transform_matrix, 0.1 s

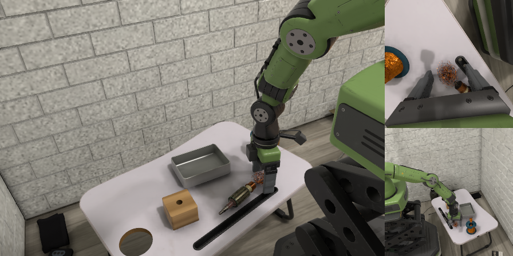R 417 43 286, 0 0 -100, -97 26 0, 78. Camera -114 444 900, 78 -30 -56, -40 -91 -7
matrix: -0.258 -0.966 -0.004 0.417 -0.966 0.258 0.004 0.043 -0.002 0.005 -1.000 0.286; gripper: 0.078

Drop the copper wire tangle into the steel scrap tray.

matrix: -0.258 -0.966 0.001 0.417 -0.966 0.258 0.003 0.044 -0.003 -0.001 -1.000 0.282
